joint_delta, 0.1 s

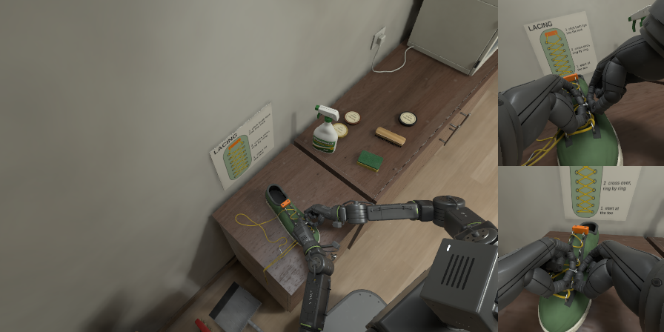R joints 26 36 -57 106 16 -37 82, 492 -21 72, 8 67 -74, 100 -4 7, 0, tips 15 32 91, 16 44 92, 5 36 62, -8 34 55, -18 32 50. L joints 10 19 -50 105 -34 -42 86, 497 -9 70, 48 -45 -76, -87 -14 -47, 0, tips 14 -33 89, 17 -45 91, 6 -38 54, -9 -35 49, -18 -35 44. Torso joints 779. Base. Camera 193 322 1295, 46 -22 -86, -59 -80 -10

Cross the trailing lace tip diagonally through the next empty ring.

R500500500500500501500501t500502498i500497498m500500498r500500498l501500499 L499497501496495502503500t501504501i499495500m500500505r501502504l501501504 B500500500
